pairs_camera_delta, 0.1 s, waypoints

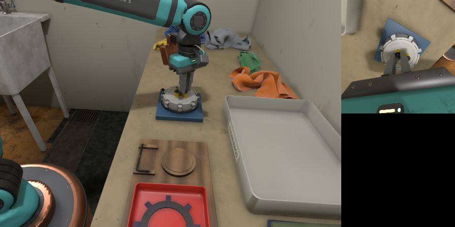R 50 -86 716, -4 79 61, -80 34 -49, 14. Camera 460, 4 -79 -61

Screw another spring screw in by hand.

position x=+0 y=+0 z=+0 rotation rx=+0.9 ry=-18.4 rz=-14.0
